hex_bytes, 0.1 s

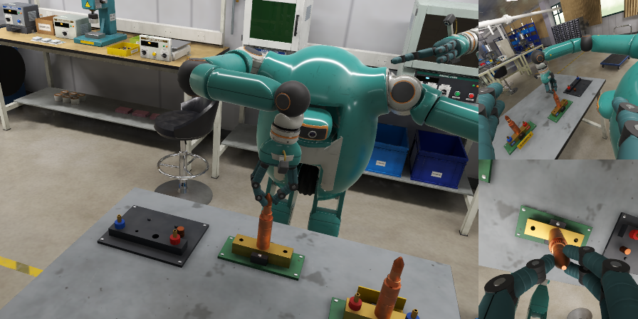R 103 502 769, -9 100 -2, -100 -9 -3, 8, tips 0 -12 144, 12 14 147, -12 13 146. L 471 231 1038, -89 19 -41, -33 34 88, 126, tips 0 75 145, 12 -74 147, -12 -74 147. Base. Camera 681, 3 47 88, 100 -6 0

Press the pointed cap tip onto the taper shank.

7FB8067EA800800800E858007F27FD8008127FC8008127FD800800800800800800000800800800800800800800800800800800800
